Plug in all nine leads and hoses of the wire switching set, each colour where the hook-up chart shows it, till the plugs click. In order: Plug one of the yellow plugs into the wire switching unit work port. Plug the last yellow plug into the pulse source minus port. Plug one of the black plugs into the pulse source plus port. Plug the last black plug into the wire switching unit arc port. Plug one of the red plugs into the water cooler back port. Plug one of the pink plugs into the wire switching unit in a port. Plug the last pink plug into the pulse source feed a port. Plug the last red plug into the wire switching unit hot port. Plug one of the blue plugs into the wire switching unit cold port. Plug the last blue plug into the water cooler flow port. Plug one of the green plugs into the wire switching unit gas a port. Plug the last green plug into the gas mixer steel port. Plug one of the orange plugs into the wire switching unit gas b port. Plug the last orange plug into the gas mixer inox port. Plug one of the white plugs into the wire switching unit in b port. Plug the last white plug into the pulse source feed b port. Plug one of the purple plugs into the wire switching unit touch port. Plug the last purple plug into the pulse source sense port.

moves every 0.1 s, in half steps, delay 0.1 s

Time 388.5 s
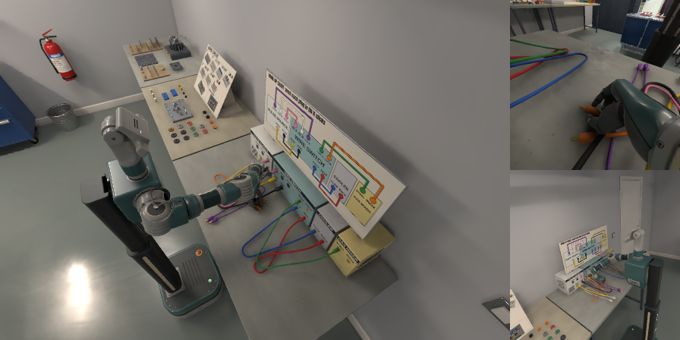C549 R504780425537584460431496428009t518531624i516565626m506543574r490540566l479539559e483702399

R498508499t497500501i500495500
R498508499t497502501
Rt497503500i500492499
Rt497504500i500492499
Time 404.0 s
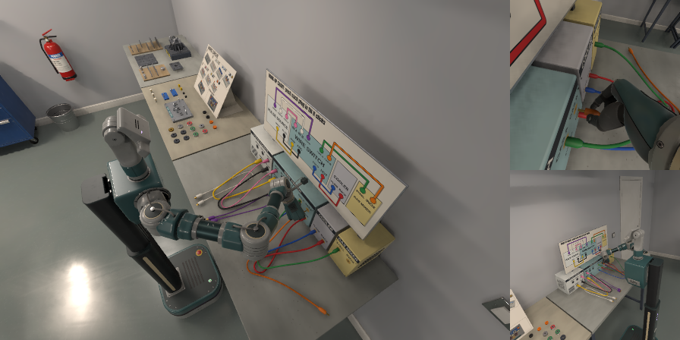C549 R554752398535587534534522409004t515532625i516557626m507545562r490544555l478542550e496683334

R506496507501502498500
R506498507
R505500508503502497500
R504502508505506491500
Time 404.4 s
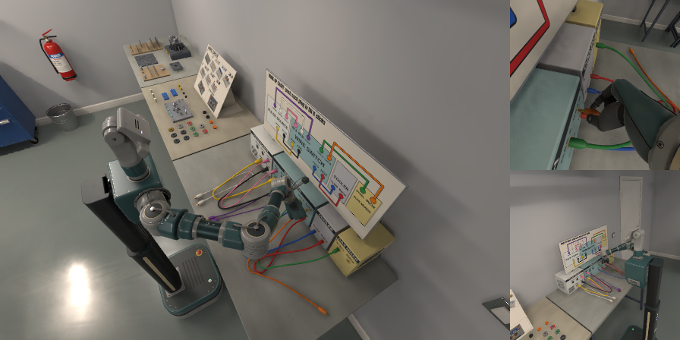C549 R556752399536587534533522408004t515532625i516557626m507545562r490544555l478542550e496683335

R502502505504508491500
R502500505502504494500t505526490i504476489m500500501r500500501l500500501
Rt506530487i505472486
Rt507534485i506469484
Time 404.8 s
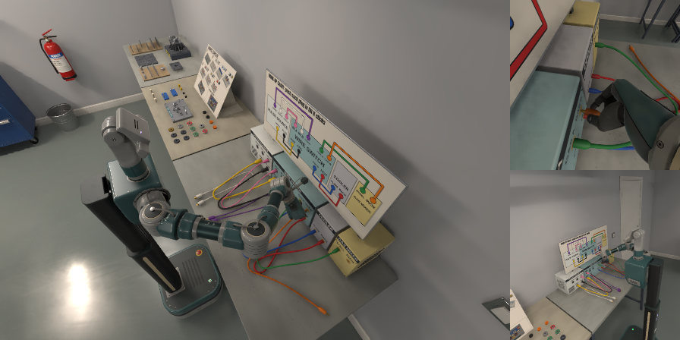C549 R557752400541584535531523408003t514533625i516557626m507545562r490544555l478542550e496684336

Rt507537482i506465480
Rt508540479i508462477
Rt509542477i509461475
hold
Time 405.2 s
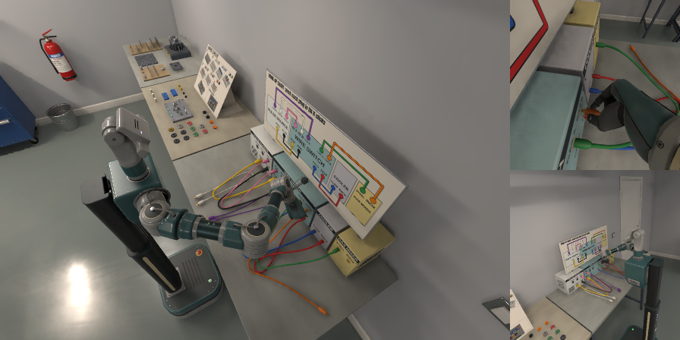C549 R557752400541584535531523408002t514534625i516557626m507545562r490544556l478542551e496684336

Rt509541478
hold
hold
hold
R502498505500504500500
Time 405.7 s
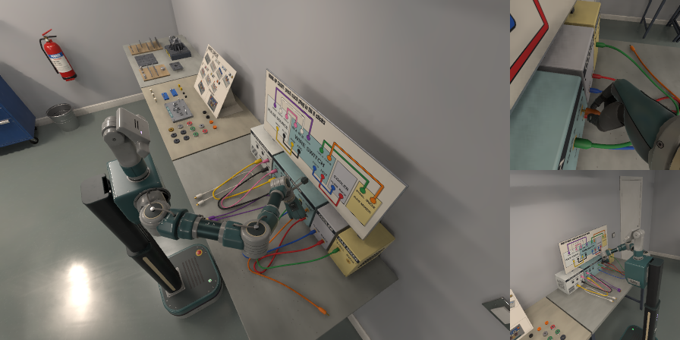C549 R557752400541584535531523408002t514534624i516557626m507545562r490544556l478542551e496684336

R505500508501508498500
R508500512501510498500
R510500512501510498500
R512500513501508498500
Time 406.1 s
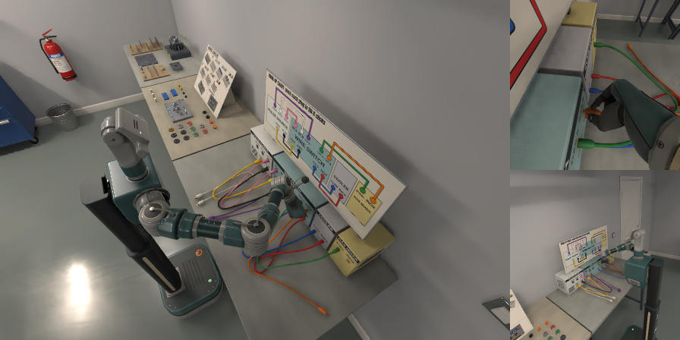C549 R558752401543584533526524406002t513535624i516558626m507545562r490544556l478542551e497685338

R514500514501506498500
R514502514500504500500
R512502513t509538479
R511502511501500498500
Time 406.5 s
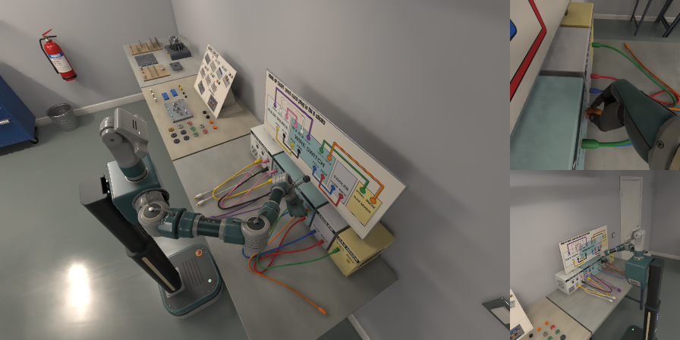C549 R559752401545584531522523405001t511537623i515560626m507545563r490544556l478542551e497685341

R511502511
hold
R509504510501500498500
R510504512501502498500
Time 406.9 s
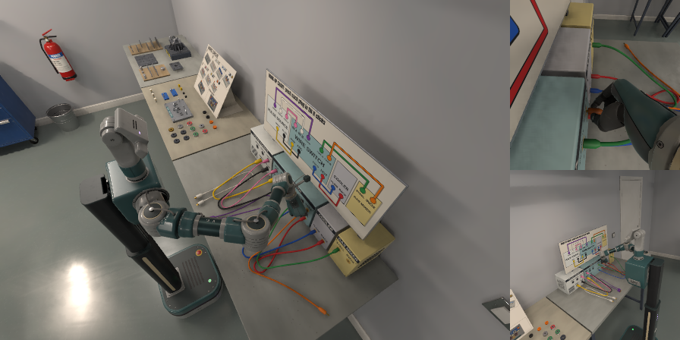C549 R559752402545584531522523405000t508538622i515560626m507545563r490544556l478542551e497685342

R511504515501506498500
R513504516501506498500
hold
hold
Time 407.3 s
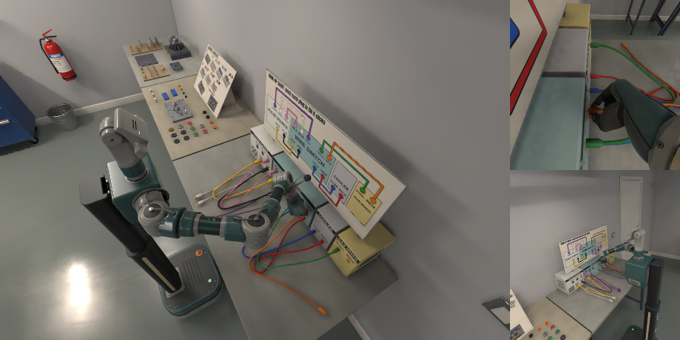C549 R560752402546584528518523404000t506540622i515561626m507545563r490544556l478542551e498685344

R501500503500500500500
R493496497t510527488i507465483
R493496497t503510497i502487496
Rt499500500i500501500
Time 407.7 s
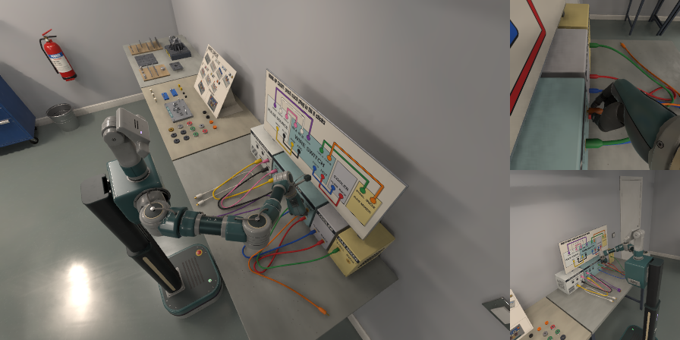C549 R559751402546584528517523404000t507539622i516561626m507545562r490544556l478542551e498685343

Rt499500499i499502500
Rt500499499i500502500
Rt500499499i500501499
Rt501494500i499504499m500500502r500499501l500499501
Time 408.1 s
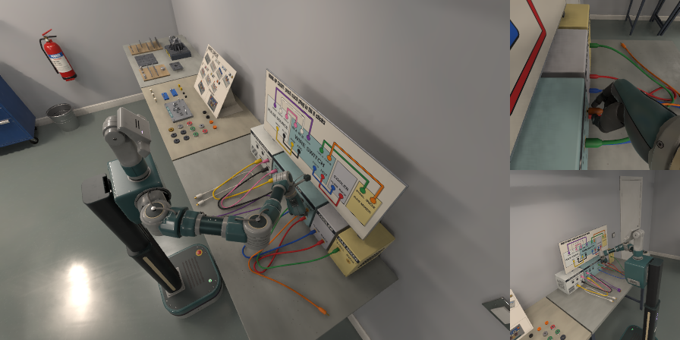C549 R559751402546584529518523404003t506537622i515564627m507545562r490544556l478542551e498685343

Rt504491502i499506499r500500503l501498504
Rt507492502i500503499m500499507r500499504l500499503
Rt506495502m500497506r500496505l501498505
Rt504498501i500498500m500499507r500498506l500500503
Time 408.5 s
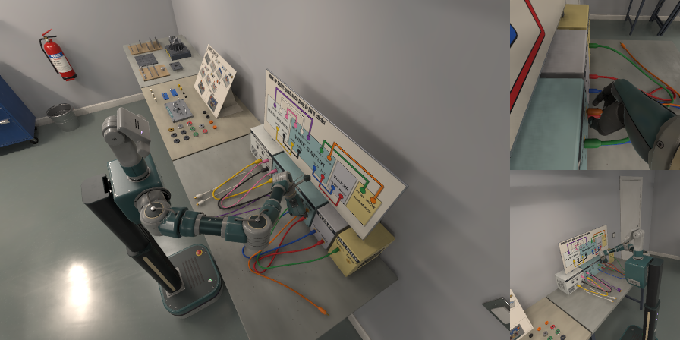C549 R559751402546584529517523404013t512529623i515569625m507544567r490542559l478541554e497685342

Rt502499501m499500505l500500503
R498498499500498500500r500501503l500500502
R495500496501484498500i500499500m500500502r500500502e499492480
R494502493502468494500t501500500
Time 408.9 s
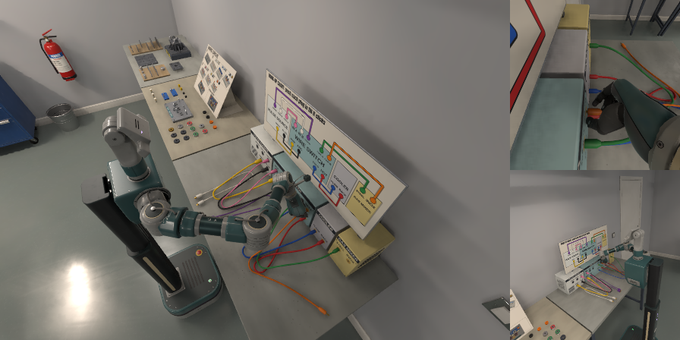C549 R559751402546584529519523405013t514527624i515567625m506543573r490541565l478540558e497685342

R493504489502460494500l501500501
R495504492502460494500
R495502496501476496500
Rt500503500i500497500l500499501
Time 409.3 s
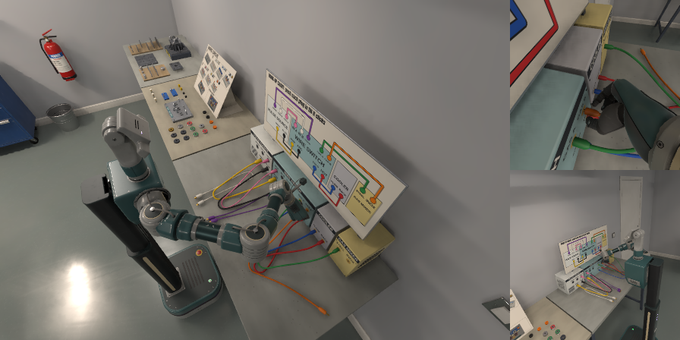C549 R558752400539582542545523414013t515527624i515567625m507543574r490541566l479540559e495683332

R497498503500498500500t500505500i500495500
Rt500505500i500495500
Rt500505500i501495500
Rt500504500i501495500
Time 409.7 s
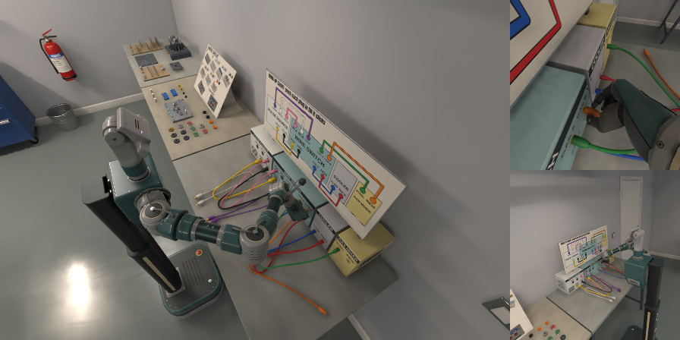C549 R558752400539582543546523414006t515532624i515562626m507543574r490541566l479539560e495683331

Rt500499500i501495500
Rt501507498i501493498l500500499
Rt502523491i503479491m500500498r500500498l501501498
Rt505537482i507467481m500500497r500500497l501500497
Rt505540478i508464478m500500497l501500497
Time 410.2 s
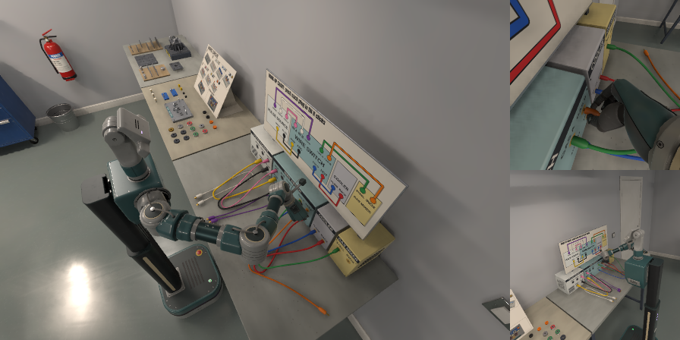C549 R558752400539582543546523414002t515534624i516558625m507543573r490541565l479539559e495683331

Rm500500497r500500497
Rm500500497r500500497l501500497
Rt505539479i508464478m500500497
Rm500500497r500500497l500500498
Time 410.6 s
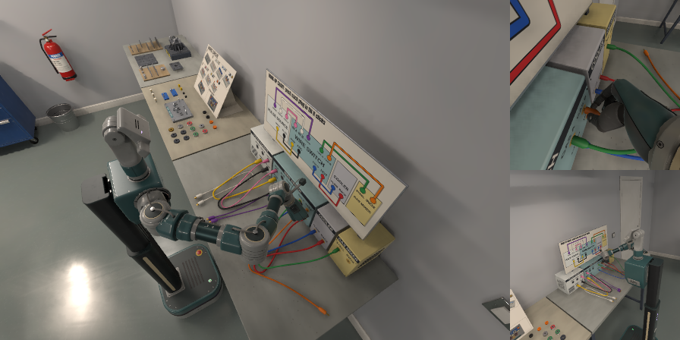C549 R558752400539582543546523414001t515535624i516558625m507544569r491540561l480539555e495683331

Rm500500497l500500498
Rm500500497r499501497
R500498504498506499500
R504498508498512499500m500501497l500501499
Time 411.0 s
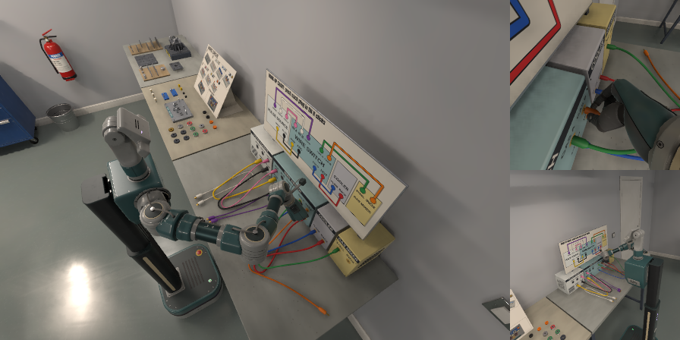C549 R558752400539582543546523414001t515535624i516558625m507544565r490541558l479539553e495683331

R505498510500514500500
R508498514503514499500t507539479r500501499l500501499
R511500515501510498500
R513500516501508498500
